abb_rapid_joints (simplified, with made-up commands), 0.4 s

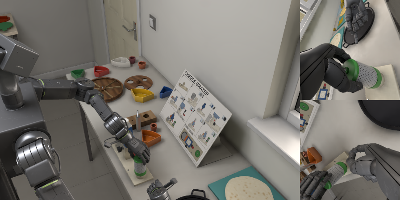R joints 11 50 -19 94 102 -65 82, 469 -209 120, -1 100 -1, 34 0 -94, 0, tips 27 66 80, 24 92 102, 5 33 54, -8 32 49, -18 32 46. L joints 66 19 -90 104 36 -57 32, 467 -92 118, 19 4 -98, -50 87 -6, 46, tips 13 -9 105, 18 -67 106, 4 -67 105, -11 -60 102, -23 -63 92. Torso joints 829. Base. Camera 103 -1000 1151, 34 73 -59, 90 -43 -2
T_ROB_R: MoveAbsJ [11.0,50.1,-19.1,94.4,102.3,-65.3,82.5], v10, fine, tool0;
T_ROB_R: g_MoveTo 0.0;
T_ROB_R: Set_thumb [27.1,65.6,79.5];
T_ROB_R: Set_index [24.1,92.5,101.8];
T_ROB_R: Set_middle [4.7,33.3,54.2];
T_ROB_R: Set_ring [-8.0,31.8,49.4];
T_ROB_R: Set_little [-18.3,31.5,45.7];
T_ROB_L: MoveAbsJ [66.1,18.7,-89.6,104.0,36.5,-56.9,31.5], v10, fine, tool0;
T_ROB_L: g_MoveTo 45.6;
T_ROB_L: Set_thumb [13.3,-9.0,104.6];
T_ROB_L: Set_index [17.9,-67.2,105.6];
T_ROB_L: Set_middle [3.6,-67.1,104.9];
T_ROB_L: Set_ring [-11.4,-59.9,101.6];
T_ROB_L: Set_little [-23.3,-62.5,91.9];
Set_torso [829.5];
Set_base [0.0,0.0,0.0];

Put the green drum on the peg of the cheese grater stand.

T_ROB_R: Set_thumb [27.8,65.9,80.0];
T_ROB_R: Set_index [23.8,92.6,101.5];
T_ROB_R: Set_middle [4.7,33.5,54.8];
T_ROB_R: Set_ring [-8.0,31.4,49.9];
T_ROB_R: Set_little [-18.3,31.4,45.4];
T_ROB_L: MoveAbsJ [64.8,18.6,-90.2,102.6,35.2,-55.5,31.3], v20, fine, tool0;
T_ROB_L: g_MoveTo 30.7;
T_ROB_L: Set_thumb [14.3,-31.6,100.6];
T_ROB_L: Set_index [16.9,-53.2,103.6];
T_ROB_L: Set_middle [3.4,-59.4,103.9];
T_ROB_L: Set_ring [-11.2,-58.7,101.3];
T_ROB_L: Set_little [-23.2,-62.4,91.9];
